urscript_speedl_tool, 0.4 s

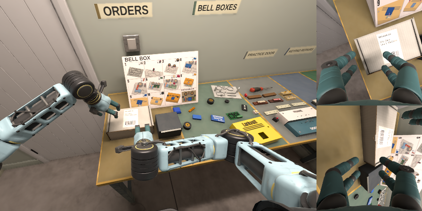R -60 467 269, -12 71 70, -12 -71 70, 45, tips 18 -31 131, 19 30 131, -19 31 131, -19 -30 131. L -228 436 383, 6 94 34, 99 0 -17, 59, tips 19 38 131, 19 -38 131, -19 -38 131, -19 38 131. Base. Head -10 46. Camera 1452, 0 72 70, 100 0 0

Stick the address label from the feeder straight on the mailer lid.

halt
